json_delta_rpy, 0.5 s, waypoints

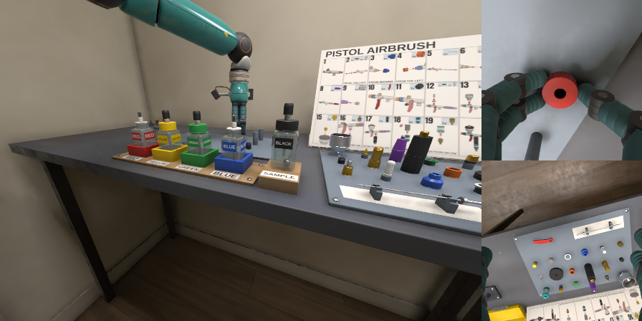R 352 -119 260, 0 0 -100, 0 100 0, 126, tips 0 -75 146, 12 74 147, -12 74 147. L 598 352 24, -1 0 -100, 83 56 0, 27, tips 0 23 146, 12 -21 147, -12 -22 147. Base. Head 34 20. Camera 169 53 121, 77 53 -35, 56 -83 0

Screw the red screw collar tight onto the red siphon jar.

{"right": {"position": {"x": 0.0, "y": 0.0, "z": -0.1}}, "left": {"position": {"x": -4.8, "y": 1.6, "z": 9.3}, "rotation": {"roll": 0.0, "pitch": 0.0, "yaw": 2.0}, "grip": 0.06, "thumb": {"thumb_x": 0.0, "thumb_y": -24.0, "thumb_z": -10.2}, "index": {"index_x": 0.0, "index_y": 18.3, "index_z": -7.1}, "middle": {"middle_x": 0.0, "middle_y": 16.8, "middle_z": -5.7}}, "base": {"forward": 0.1, "left": 0.1, "turn_left": 0.0}}
